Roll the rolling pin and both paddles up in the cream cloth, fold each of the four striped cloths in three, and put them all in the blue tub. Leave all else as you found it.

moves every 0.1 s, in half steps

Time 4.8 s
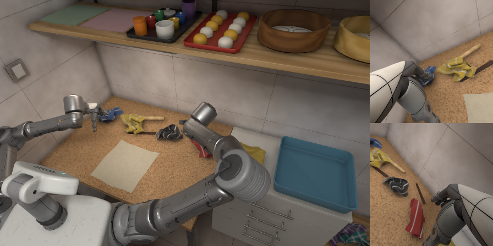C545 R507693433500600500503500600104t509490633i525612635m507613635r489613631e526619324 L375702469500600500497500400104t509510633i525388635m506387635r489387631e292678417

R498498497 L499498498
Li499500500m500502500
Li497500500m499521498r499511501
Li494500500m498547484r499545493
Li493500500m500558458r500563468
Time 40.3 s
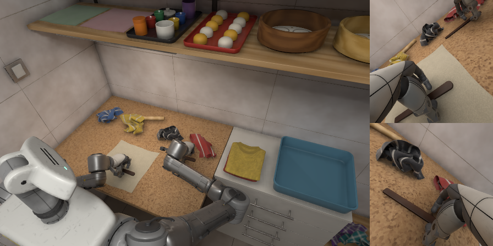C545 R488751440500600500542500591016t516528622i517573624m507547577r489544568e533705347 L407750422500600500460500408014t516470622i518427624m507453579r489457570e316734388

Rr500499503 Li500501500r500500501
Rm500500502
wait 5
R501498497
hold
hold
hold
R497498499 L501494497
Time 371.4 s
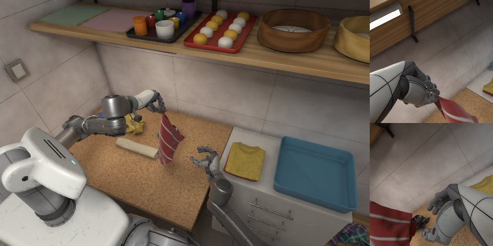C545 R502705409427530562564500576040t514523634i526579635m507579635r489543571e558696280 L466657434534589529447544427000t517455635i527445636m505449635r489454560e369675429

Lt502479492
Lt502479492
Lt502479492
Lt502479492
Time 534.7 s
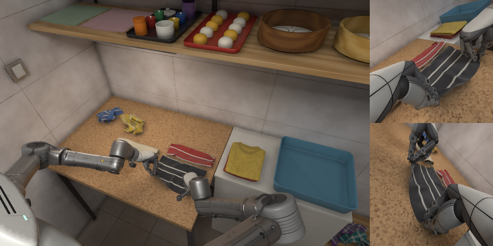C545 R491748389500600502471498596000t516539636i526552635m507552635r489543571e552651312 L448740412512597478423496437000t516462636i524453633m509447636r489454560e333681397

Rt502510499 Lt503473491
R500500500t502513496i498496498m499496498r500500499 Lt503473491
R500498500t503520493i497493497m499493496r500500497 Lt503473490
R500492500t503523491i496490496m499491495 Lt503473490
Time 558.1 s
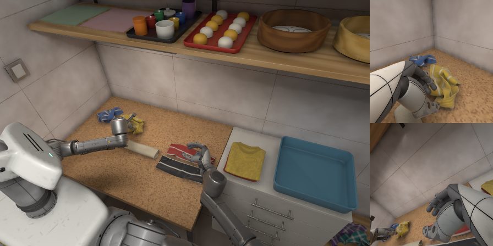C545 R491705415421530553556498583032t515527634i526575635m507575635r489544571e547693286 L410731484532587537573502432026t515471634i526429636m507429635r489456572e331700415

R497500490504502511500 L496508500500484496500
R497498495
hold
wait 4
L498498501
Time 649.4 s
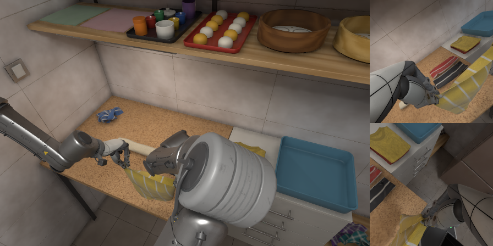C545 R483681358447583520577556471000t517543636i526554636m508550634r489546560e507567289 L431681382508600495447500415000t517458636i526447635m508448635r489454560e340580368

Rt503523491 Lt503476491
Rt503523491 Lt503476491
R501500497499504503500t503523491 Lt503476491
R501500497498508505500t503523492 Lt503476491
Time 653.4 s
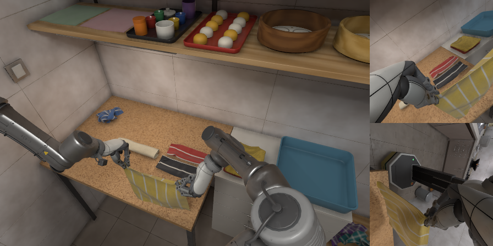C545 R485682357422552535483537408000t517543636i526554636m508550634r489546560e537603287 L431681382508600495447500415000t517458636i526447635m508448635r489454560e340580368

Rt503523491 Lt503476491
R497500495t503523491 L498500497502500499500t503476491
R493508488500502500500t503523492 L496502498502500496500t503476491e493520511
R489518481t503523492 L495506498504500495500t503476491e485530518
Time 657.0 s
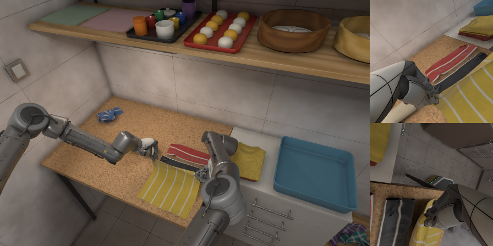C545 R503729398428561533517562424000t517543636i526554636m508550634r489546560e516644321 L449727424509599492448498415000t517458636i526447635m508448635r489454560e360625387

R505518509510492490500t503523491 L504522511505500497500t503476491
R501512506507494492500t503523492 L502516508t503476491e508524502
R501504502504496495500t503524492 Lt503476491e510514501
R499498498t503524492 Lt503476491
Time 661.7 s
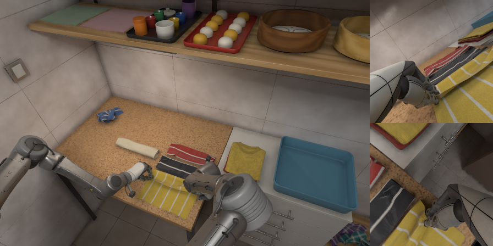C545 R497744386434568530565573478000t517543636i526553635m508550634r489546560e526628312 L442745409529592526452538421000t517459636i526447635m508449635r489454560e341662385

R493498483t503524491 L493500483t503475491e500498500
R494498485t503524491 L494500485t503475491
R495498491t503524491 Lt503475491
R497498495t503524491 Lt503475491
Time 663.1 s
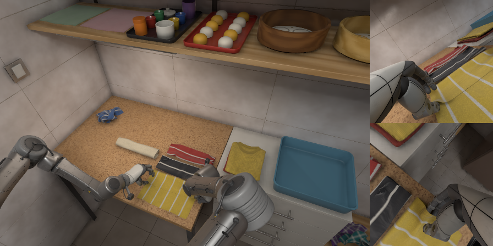C545 R496744383434568530565573478026t515529634i526572637m507572635r489543570e526627311 L441745406529592526452538421031t515473634i525426636m507426635r489456569e340662385

hold
Rt500501500i500499499m500499500
Lm500500499
R501498497
L498496497
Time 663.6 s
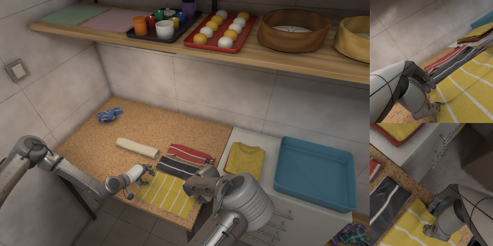C545 R496744383434568530565573478026t515530634i526572635m507572635r489543572e526627311 L441745406529592526452538421032t515473634i526425635m507425635r489457571e340662385

R502498496
R502498496 L499494494
R502496496 L499494494
R502496496
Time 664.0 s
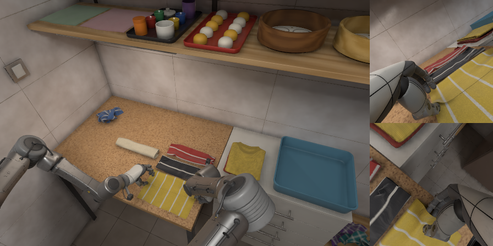C545 R497744383434568530565573478026t515530634i526572635m507571635r489543572e527627311 L441745405529592526452538421032t515473634i526425635m507425635r489457571e340662385

L498498497
hold
hold
hold
R507496492 L495494491497500502500
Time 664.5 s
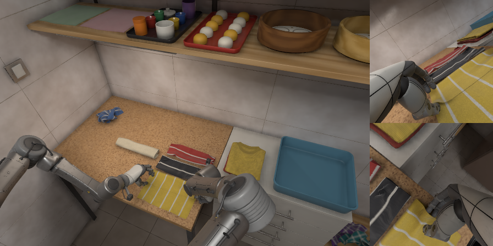C545 R497744383434568530565573478026t515530634i526572635m507571635r489543572e527627311 L441745405529592526452537421032t515473634i526425635m507425635r489457571e340662385

R515494487 L493490483495500503500
R522492485 L490488478494500506500
R522494485 L490488478494500506500
R520494486 L491488480494500506500e503478505
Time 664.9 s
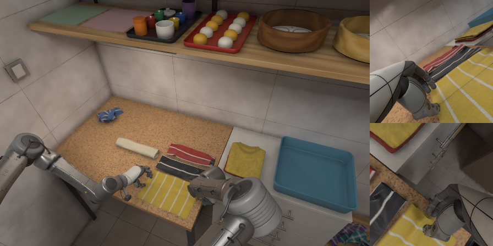C545 R502743380434568530565573478026t515530634i526572635m507571635r489543572e530626308 L439743401526594522451532419032t515473634i526425635m507425635r489457571e339659386

R518494487 L490490483494500506500
R511496491 L495492487
hold
R499498498
hold
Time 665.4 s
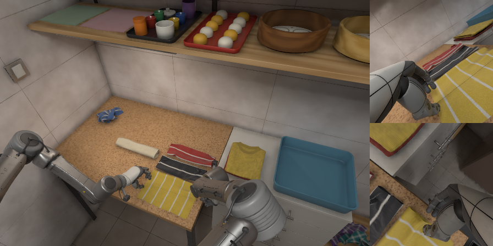C545 R504742379434568530565573478026t515530634i526572635m507571635r489543572e531626306 L438742399524595520450529419032t515473634i526425635m507425635r489457571e339656386

Rt500498500i500502500m500503500 Lt500502500i500498500m500498500
R498494497501496497500t499494500i500505500m500506500 L498496497t500503500i500497500m500497500
R497492495499490494500i500505500e490494510 L497494495498500501500
R494488494500484491500e487492514 L496494493497500502500
R493486495499480489500e486490515 L496494493498502504500
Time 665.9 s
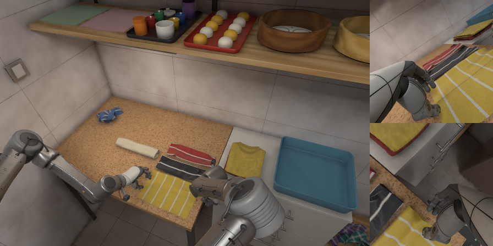C545 R504741379434571526569570482037t514524634i526577635m507577635r489543572e530624307 L437741398523596518450528418038t514476634i526422635m507422635r489457571e339655386

R492486493497476486500 L497492490498502504500
R492484493497474486500 L497490490496500505500
R491486492497474486500 L496492489496500505500
R491486492498474485500e492496507 L497492490498500504500
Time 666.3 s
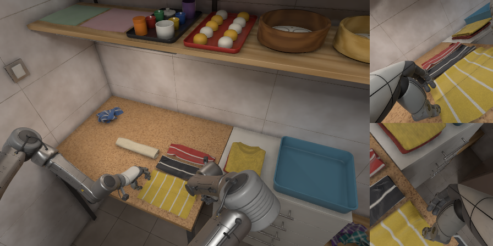C545 R502739377438577513577563493037t514524634i526577635m507577635r489543572e527620309 L437740397520597516448524418038t514476634i526422635m507422635r489457571e339653387

R488486491498474485500e498504504 L497492490498500504500
R488488491498474485500e496502505 L497492490496500505500
R488490491500474484500e492496507 L497492490497500506500
R488490491501474486500e496500505 L495494491497500506500
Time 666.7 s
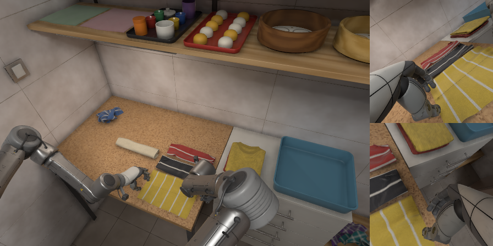C545 R501737375446584501584554508037t514524634i526577635m507577635r489543572e526619310 L436739395517598513448521417038t514476634i526422635m507422635r489457571e340650387

R487490489502474487500e505508497 L497494490
R488492491502474487500e501508502 L497496490498500504500
R487494489502474487500 L496496489496500505500
R487496489503474489500 L497496490496500505500
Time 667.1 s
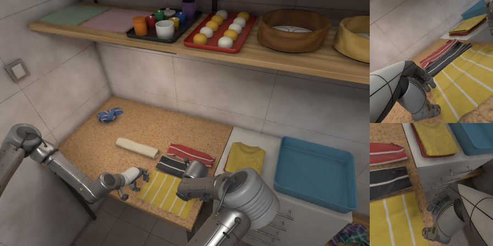C545 R499736373455589493586545525037t514524634i526577635m507577635r489543572e527618309 L435738393514598511447517417038t514476634i526422635m507422635r489457571e341648388

R484496488505474488500e503508498 L495498491498500504500
R484496488506474490500e513516490 L497498490498502504500
R485498486507472489500e515518489 L496498489496502505500
R485500486509470488500e507512496 L499496489496500505500
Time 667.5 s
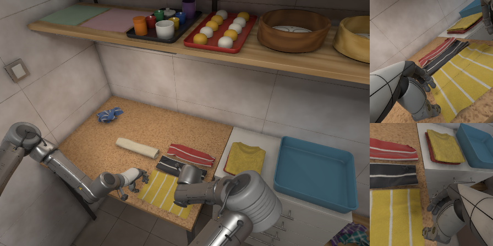C545 R496735371464593488582537543037t514524634i526577635m507577635r489543572e528620308 L434738391511599509446513417038t514476634i526422635m507422635r489457571e341647388

R482500485509468488500 L497498490496500505500
R478500482509468488500 L496500489498500504500
R477500481511466487500e519524485 L496500489498500504500
R477500481512466489500e525534479 L498498488496500505500
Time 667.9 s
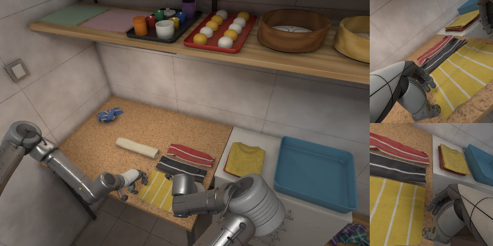C545 R492736368477596488573526564037t514524634i526577635m507577635r489543572e530622306 L433738389509599506446510417038t514476634i526422635m507422635r489457571e342645388

R480502481512466489500e519530485 L498498488497500506500
R480502481512466489500e511520491 L498500488497500506500
R477504481512466489500e509520492 L496502489496500505500
R477506481512468489500e509522492 L497502490498500504500
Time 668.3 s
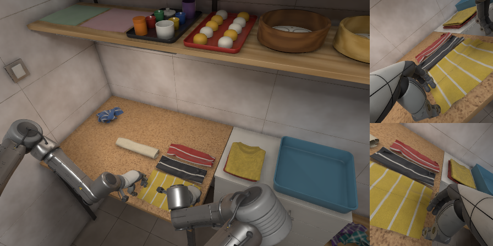C545 R489736365488599492556514581037t514524634i526577635m507577635r489543572e534627303 L433739387505600503445505416038t514476634i526422635m507422635r489457571e344644388

R480506481512470489500e505518497 L497500490498500504500
R482504485511472491500e506520494 L497500490498500504500
R482506485509474492500e514528488 L497502490498500504500
R485508486508478493500e515542482 L498502492
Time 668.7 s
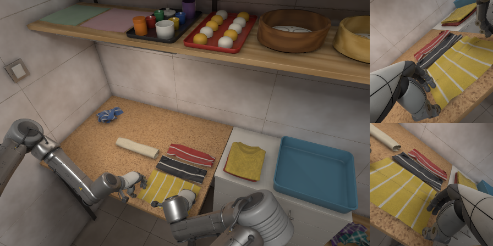C545 R485738362496600498539504592037t514524634i526577635m507577635r489543572e535631301 L432739385502600501445502416038t514476634i526422635m507422635r489457571e345643388

R489506488506482494500e513530486 L499500494498500501500
R490508490505484497500 L497504495498500501500
R493508495503490498500 L498504497
R495514496502494499500 L498508497499500503500
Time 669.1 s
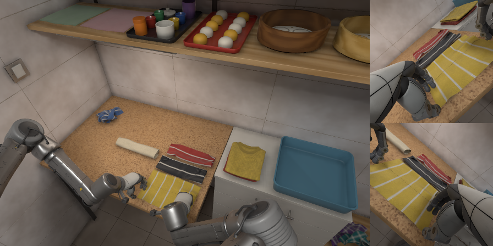C545 R483739360500600501529499596037t514524634i526577635m507577635r489543572e537636299 L432740385501600501445501416038t514476634i526422635m507422635r489457571e346644388

R498524497502498499500 L499520498e512510500
R499532498 L499530498e513520499
R500532500 L499534498e506526499
R499528498 L499528498e503526498
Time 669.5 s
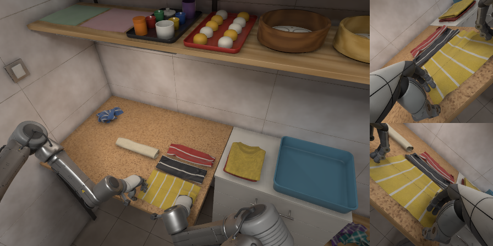C545 R483745360500600502528498596037t514524634i526577635m507577635r489543572e537641300 L432745384500600500445500416038t514476634i526422635m507422635r489457571e347647388

R499514498 L499516498e502516499
Le500506500
R499498498
hold
hold
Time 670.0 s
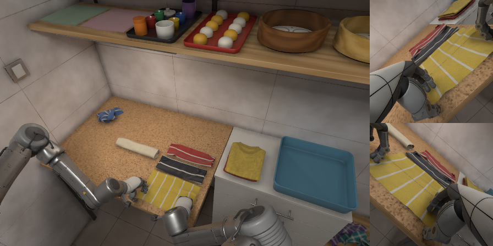C545 R483748360500600502528498596037t514524634i526577635m507577635r489543572e537643300 L432748384500600500445500416038t514476634i526422635m507422635r489457571e348649388

R499500498 L499502498
R499502498 L499504498
R499504498 L499504498
R499504498 L499504498
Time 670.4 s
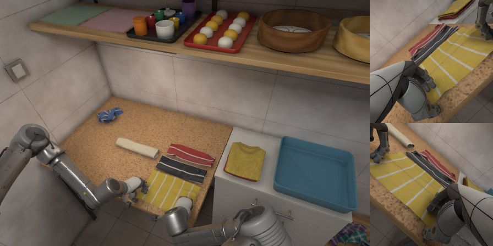C545 R483748360500600502528498596037t514524634i526577635m507577635r489543572e537644300 L432749384500600500445500416038t514476634i526422635m507422635r489457571e348650388

R499504498 L499506498m500500501
hold
Li500500501
hold
hold
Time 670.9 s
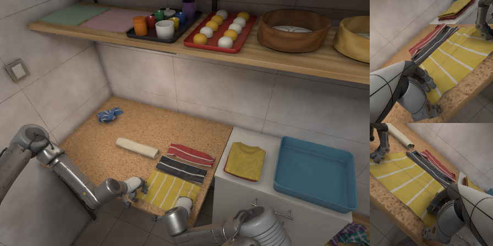C545 R483749360500600502528498596037t514524634i526577635m507578635r489543572e537644300 L432749385501600501445501416038t514477634i525423636m506423635r489457571e348650388

Lt500499500m501499501
Rt500502500i500499500m500499500 Lt500498500i500503500m501501500
R499504503t501505500i500496500m500496500 L500506500t501495500i500506500m500505500
R500504504 L501506502
R501504506i500496500m500495500 L502504503t501495500i500507500m500505500
R501502506t501507500i500496500m500495500 L501504502t501496500i500507499m500505500
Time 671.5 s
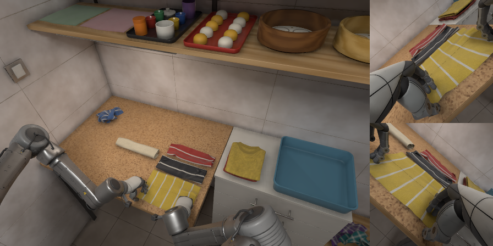C545 R483748361500600501527499596035t514523635i526574635m507574635r489543572e537644300 L433748385501600501445501416031t515473634i525426636m507427635r489457571e348650388

R501502506i500496500m500495500 L501504502t501496500i500507499m500505500
R501502506t501508499i500496500m500495500 L501504502t501496500i500503499m500505500
R503502505t502510499i500496500m500495500 L502504503t501496500m500505500
R501502506t502509499i500496500m500495500 L502504503t501495500m500505500
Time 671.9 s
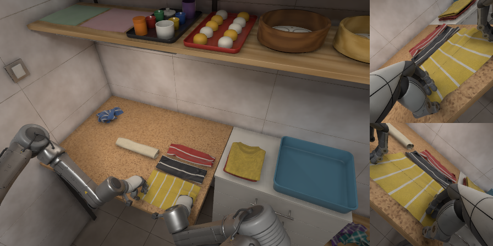C545 R484748362500600501528499596025t515526635i526568635m507567635r489543572e536643301 L433748386500600501445501416023t515471635i526431635m507432636r489457571e348650388

R501502506i500496500m500495500 L502504503t501493500m500506500
R501502506t501506500i500496500m500495500 L502506503t501492499i500499500m500506499
R501502506t501506500i500496500m500495500 L503506505t502490499m500506499
R501502506t501506500i500496500m500495500 L504506507t502489499m500505500
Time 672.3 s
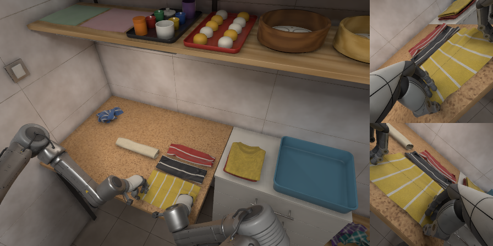C545 R484748363500600501528499596016t515530635i526563635m507561635r489543572e536644301 L434748387500600500445500416021t515472636i526430635m507439635r489457571e349649388

R502504508t502509499i500495500m500495500 L505504509m500504500
R504504507t502509499i500495500m500495500 L503504510502500499500t502486498i500499500m500505500
Rt502511499i500495500m500495500 Lt502488498m500505500
Rt502511499i500495500m500495500 Lt502488498m500505500
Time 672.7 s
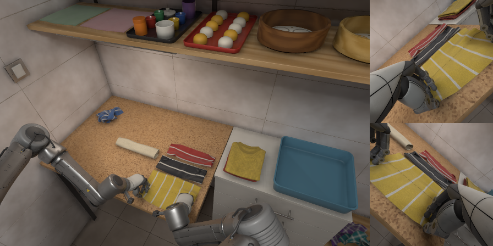C545 R484748364500600501527499596008t515532636i526558635m507555635r489543572e536643301 L435748388500600500445500417012t516465635i526430635m507444635r489457571e349649388

Rt502511499i500495500 Lm500505500
R503502501t502513498i500495499 L499506498t501496500m500501500
Rt502514498 Lt501492497i500503499m499503498r500500499
R500502500t502510499 Lt502484495i499506499m499506497r500500497
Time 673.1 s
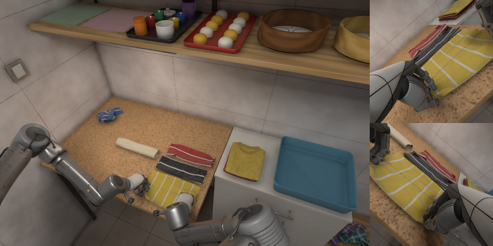C545 R484748365500600501528499596000t517539636i526552635m507552636r489543572e536643301 L435748388500600500445500417007t517461635i526430635m507446636r489457571e349649388

Rt501510497i499499500m499496498r500500499 Lt502480492i499508498m499509495
Rt502517494i498495498m499492496r500500497 Lt502481494r500500497
Rt503522491i497492496m498490494 Lt502482493r500500497
Rt502520492r500500497 Lt502483494r500500497
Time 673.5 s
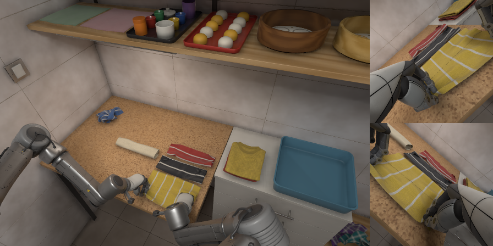C545 R484748365500600502528498596000t518545634i526552635m507550635r489543569e536643301 L435748388500600500445501417000t517458634i525437633m507445635r489456567e349649388

Rt502518493i497491497m499493496r500500497 Lt502483494r500500497
Rt502517494r500500497 Lt502483494r500499497
Rt502516494r500500497 Lt502483494r500499497
Rt501516494r500501497 Lt502483493r500499497
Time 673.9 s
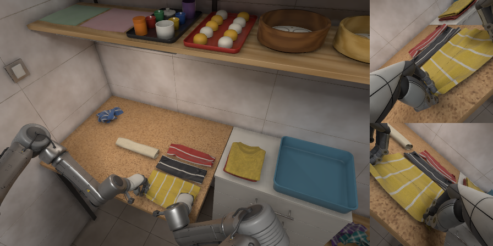C545 R484748364500600502528498596000t518547634i527553636m506546632r489543566e536644301 L435748388500600500445501417000t517457634i525437633m507445635r489456563e349649388

Rt501516493r500501497 Lt502483493
R500496500t501516493r500501497 L497500499t502483494r500499498
R500492500t501516494 L498496501t502483494
R501488502t501516494r500501498 L498492501t502483494r500498499
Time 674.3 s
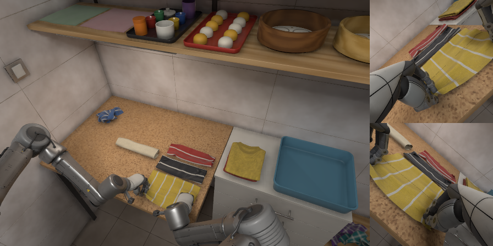C545 R485748365500600502528498596000t518547634i527554636m506546632r489545562e536643301 L435748388500600500445500417000t517457634i525437633m507444635r489455561e349649388

R500486500t501515494 L498488501t502483493m499511495
R498484501t501515494r500502499 L498484501t502483494
R498484501t501515494 L500484500t502483494
R500488500t501515494 L500488500t502483494
